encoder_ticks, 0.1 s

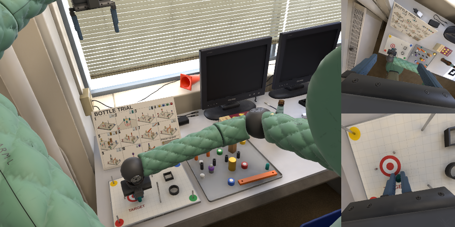R joints 71 14 -93 95 56 -83 91, 739 141 776, 24 -2 -97, -14 -99 -1, 14. L joints 119 23 -96 65 -68 106 -135, 897 107 1414, 0 0 -100, 0 -100 0, 110. Torso joints 679. Base. Camera 67 251 1585, 77 -34 -54, -46 -88 -10
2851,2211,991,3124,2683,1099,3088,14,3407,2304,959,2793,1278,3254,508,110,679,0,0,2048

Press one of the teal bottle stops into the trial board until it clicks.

2850,2211,991,3124,2683,1099,3088,6,3407,2304,959,2792,1278,3254,508,110,678,0,0,2048
